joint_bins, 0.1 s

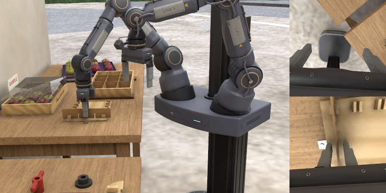R joints 15 32 -2 101 -26 45 48, 454 -334 31, 0 0 -100, -71 -70 0, 23. L joints -39 34 -4 81 -14 77 39, 446 -8 233, 0 0 -100, 0 -100 0, 110. Torso joints 522. Base. Camera 1301 898 578, -67 -68 -31, -71 71 -3

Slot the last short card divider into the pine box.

128 128 128 129 127 127 129 54 128 128 128 128 128 128 128 255 128 128 128 128
